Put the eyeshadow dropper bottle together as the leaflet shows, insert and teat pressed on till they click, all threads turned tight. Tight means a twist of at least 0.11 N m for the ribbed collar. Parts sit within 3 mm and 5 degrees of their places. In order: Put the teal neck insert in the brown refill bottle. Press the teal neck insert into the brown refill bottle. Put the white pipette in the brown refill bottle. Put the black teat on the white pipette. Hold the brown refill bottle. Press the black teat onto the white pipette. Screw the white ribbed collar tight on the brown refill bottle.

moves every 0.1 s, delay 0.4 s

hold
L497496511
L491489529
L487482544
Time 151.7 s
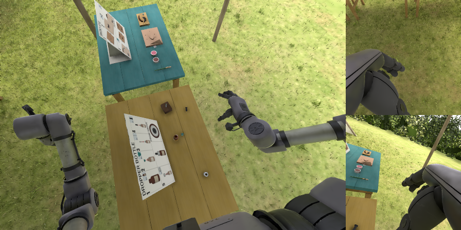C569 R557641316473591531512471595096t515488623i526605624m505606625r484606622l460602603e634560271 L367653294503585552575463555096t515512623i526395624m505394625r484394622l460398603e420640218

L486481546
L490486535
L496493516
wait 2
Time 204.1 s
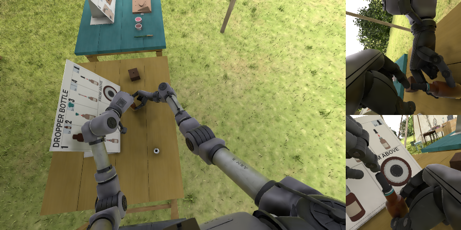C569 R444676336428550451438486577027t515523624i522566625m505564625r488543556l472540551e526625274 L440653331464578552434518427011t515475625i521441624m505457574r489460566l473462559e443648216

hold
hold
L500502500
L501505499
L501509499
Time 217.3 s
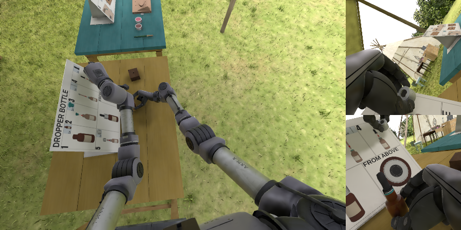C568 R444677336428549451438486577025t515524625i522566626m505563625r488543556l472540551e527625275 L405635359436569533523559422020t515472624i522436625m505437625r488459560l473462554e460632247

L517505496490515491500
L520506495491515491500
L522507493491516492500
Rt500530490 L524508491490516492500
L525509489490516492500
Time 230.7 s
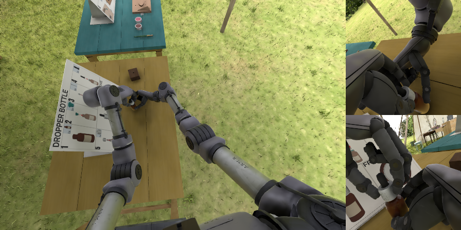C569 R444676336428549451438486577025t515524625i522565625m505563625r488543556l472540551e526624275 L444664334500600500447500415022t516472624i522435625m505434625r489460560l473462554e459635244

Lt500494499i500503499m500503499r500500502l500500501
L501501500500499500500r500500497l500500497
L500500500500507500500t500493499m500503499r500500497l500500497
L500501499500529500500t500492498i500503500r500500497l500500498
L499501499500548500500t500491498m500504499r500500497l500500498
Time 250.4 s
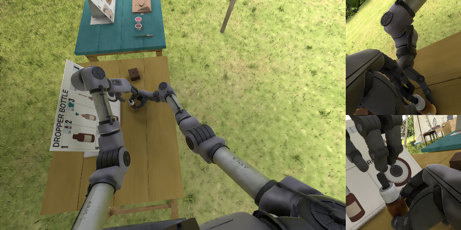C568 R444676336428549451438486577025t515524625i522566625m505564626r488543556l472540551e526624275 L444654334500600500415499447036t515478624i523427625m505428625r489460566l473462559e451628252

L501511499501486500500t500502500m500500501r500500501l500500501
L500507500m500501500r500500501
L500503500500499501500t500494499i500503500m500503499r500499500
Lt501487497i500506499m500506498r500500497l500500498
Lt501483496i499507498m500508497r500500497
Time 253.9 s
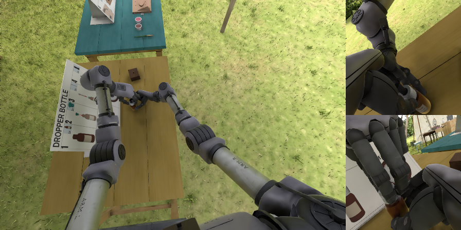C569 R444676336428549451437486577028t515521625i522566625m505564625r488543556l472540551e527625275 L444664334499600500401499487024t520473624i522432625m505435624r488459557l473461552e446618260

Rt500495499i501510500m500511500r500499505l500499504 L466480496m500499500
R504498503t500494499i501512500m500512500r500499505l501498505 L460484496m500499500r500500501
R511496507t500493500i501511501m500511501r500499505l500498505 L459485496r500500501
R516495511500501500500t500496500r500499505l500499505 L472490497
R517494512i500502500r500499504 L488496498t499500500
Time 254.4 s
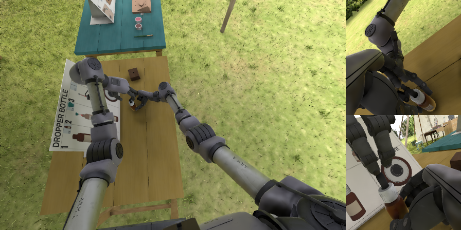C569 R444677336429549450437486576039t515517625i523572625m505571625r488542558l473539552e526624276 L435650333499600500401499488045t516484624i523423625m505423625r489460565l473462559e440615261

R520489513r500499503 L499500499
R523481515
R523477515
R523476515
R515484510
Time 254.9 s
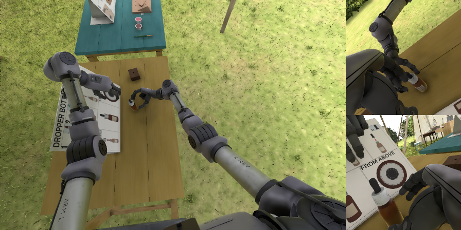C569 R450674340428549451438486577055t515511624i524582625m505582626r489541565l473537559e531626277 L423646332500600500401500488046t515484624i523423625m505423625r489460566l473462559e432611262

R507492505
hold
hold
hold
hold
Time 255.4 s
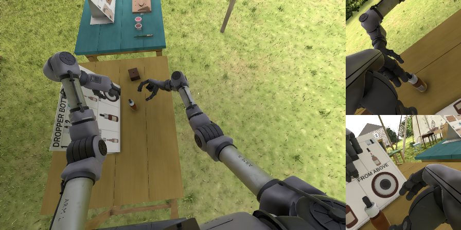C569 R461664347428549451438486577056t515511624i524582625m505582626r489540566l473537559e536627278 L424646332500600500401500488046t515484624i523423625m505423625r489460566l473462559e432611262

hold
hold
hold
hold
hold
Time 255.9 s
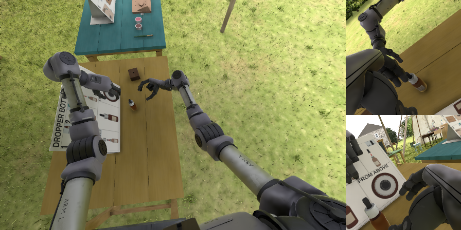C569 R461664347428549451438486577056t515511624i524582625m505582626r489540566l473537559e536627278 L424646332499600500401499488046t515484624i523423625m505423625r489460566l473462559e432611262

hold
hold
hold
hold
hold
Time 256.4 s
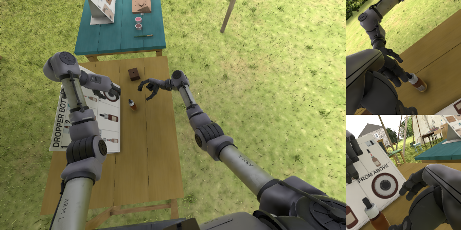C569 R461664347428549451438486577056t515511624i524582625m505582626r489540566l473537559e536627278 L424646332499600500401499488046t515484624i523423625m505423625r489460566l473462559e432611262

done
